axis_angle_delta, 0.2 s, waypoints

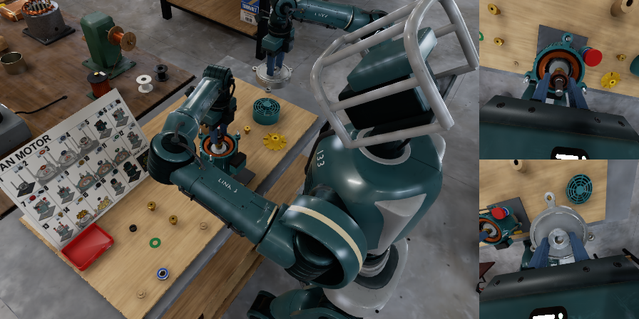R 437 -290 330, 1 0 -100, -1 -100 0, 40. L 459 -29 227, 1 0 -100, -1 -100 0, 34. Base. Camera -4 547 979, 36 -54 -76, -81 -58 3

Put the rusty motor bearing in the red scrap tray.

right position: 0.0 0.0 0.1; gripper: 0.0
left position: 0.0 0.0 2.8; gripper: 0.0
base: 0.0 0.0 0.0
